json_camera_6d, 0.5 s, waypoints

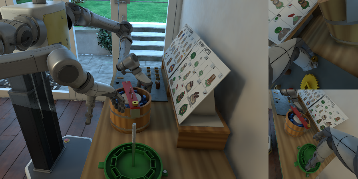R -107 82 672, -2 87 50, 78 -30 55, 104, tips 9 -10 133, 25 112 135, 6 113 135, -11 113 131. L 59 40 1210, -2 87 49, -85 -27 45, 10, tips 15 -31 134, 16 -68 135, 7 -47 75, -11 -44 66. Base. Camera 1463, 2 -87 -50
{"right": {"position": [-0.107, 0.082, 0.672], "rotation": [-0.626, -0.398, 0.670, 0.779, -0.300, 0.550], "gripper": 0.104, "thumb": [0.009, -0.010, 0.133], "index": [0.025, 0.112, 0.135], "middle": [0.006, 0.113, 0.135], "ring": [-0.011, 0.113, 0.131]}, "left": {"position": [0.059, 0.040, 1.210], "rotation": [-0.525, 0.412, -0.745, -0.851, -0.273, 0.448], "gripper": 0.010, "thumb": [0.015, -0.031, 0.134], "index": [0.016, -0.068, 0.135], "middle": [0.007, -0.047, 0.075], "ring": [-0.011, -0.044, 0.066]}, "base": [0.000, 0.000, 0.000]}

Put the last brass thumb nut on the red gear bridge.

{"right": {"position": [-0.107, 0.082, 0.672], "rotation": [-0.626, -0.398, 0.670, 0.780, -0.300, 0.550], "gripper": 0.104, "thumb": [0.009, -0.010, 0.133], "index": [0.025, 0.112, 0.135], "middle": [0.007, 0.113, 0.135], "ring": [-0.011, 0.113, 0.131]}, "left": {"position": [0.050, -0.001, 1.174], "rotation": [-0.526, 0.409, -0.745, -0.850, -0.274, 0.450], "gripper": 0.000, "thumb": [0.016, -0.048, 0.129], "index": [0.019, -0.053, 0.130], "middle": [0.007, -0.047, 0.069], "ring": [-0.011, -0.045, 0.061]}, "base": [0.000, 0.000, 0.000]}
